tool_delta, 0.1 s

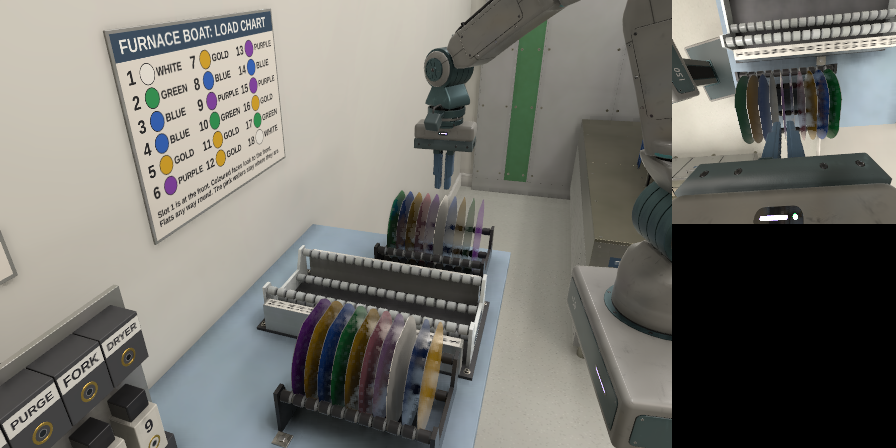R 197 373 928, 0 100 -1, -93 0 37, 7. Base. Camera 572, -2 44 90, 100 5 0

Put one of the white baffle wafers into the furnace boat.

R499500523500500501501 B500500500
